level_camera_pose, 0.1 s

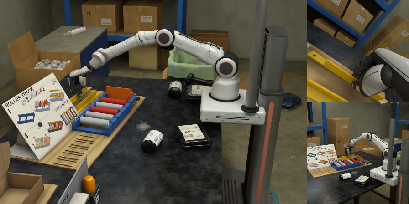R -461 910 2084, -10 99 3, -95 -11 30, 0, tips 21 56 176, 33 77 178, 9 77 178, -14 57 86, -30 57 78. Base. Camera 977, 0 42 91, 100 0 0
R385728771490599503405489530000t500500500i500500500m500500500r500500500l500500500 B500500500

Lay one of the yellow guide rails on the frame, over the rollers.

R389718770t502521492i498490496m499489495r500501496l500501497
